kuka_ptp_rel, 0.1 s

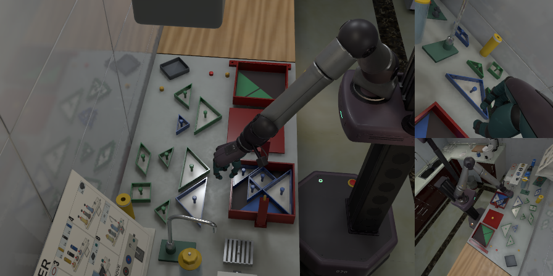R joints -53 45 -21 101 -34 4 62, 522 313 129, 0 0 -100, 97 24 0, 10, tips 15 29 125, 15 65 125, 7 43 74, -10 40 66, -21 39 59. Torso joints 744. Base. Camera 488 1201 1363, 7 -64 -76, -99 -10 0

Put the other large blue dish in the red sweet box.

PTP_REL {A1 6.53, A2 0.02, A3 6.73, A4 -1.09, A5 -2.73, A6 0.09, A7 -4.42}
